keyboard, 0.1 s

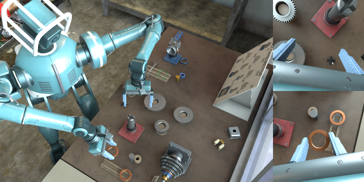R -100 1082 514, 50 86 -6, -10 0 -99, 51. L 10 1074 749, -1 96 -28, -100 0 4, 110. Base. Camera 1172, 0 79 61, 100 0 0

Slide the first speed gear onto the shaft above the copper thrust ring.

R> d8 r15 w16 q2 x7 L> d13 f5 w12 i3 q1
